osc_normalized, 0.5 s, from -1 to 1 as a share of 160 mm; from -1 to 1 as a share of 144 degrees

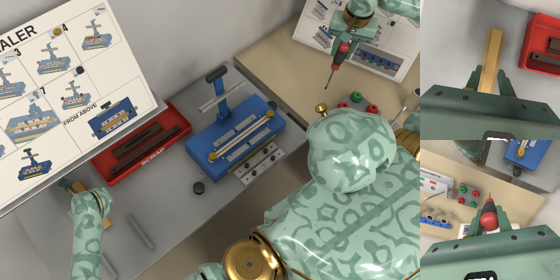R 409 -316 285, 0 0 -100, 78 63 0, 29. L 497 464 44, 44 5 -90, 12 -99 0, 36. Base. Camera 1 392 1096, 41 -27 -87, -55 -83 1

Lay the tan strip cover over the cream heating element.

[0.000, 0.000, 0.000, 0.000, 0.000, 0.000, 0.99, 0.050, -0.002, -0.090, 0.000, 0.000, 0.000, 0.35, 0.000, 0.000, 0.000]
